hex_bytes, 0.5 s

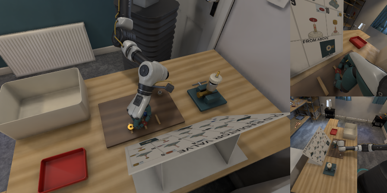R -9 568 294, 17 96 -20, -66 -4 -75, 9, tips 17 29 107, 18 60 109, 7 45 63, -10 43 56, -22 42 51. Base. Camera 584, -1 79 61, 100 1 0

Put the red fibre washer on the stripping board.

84280E72D7F2800830C8A8007A97FA7E68BB8058007E385E8027DB83D7FD7EF826800800800
